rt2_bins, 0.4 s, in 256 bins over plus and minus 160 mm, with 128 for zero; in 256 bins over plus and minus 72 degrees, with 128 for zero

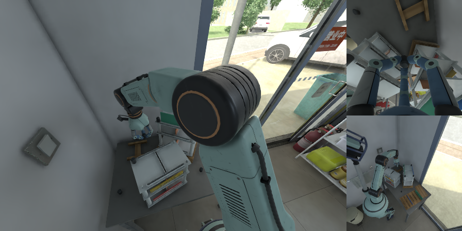R 477 205 274, 5 -8 -100, 53 -84 9, 15, tips 0 -15 146, 13 8 146, -13 7 146. Base. Camera 53 183 747, 72 -24 -65, -31 -95 0

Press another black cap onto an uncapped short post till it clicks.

0 102 57 144 130 129 159 254 128 128 128 128 128 128 128 128 128 128 128 128
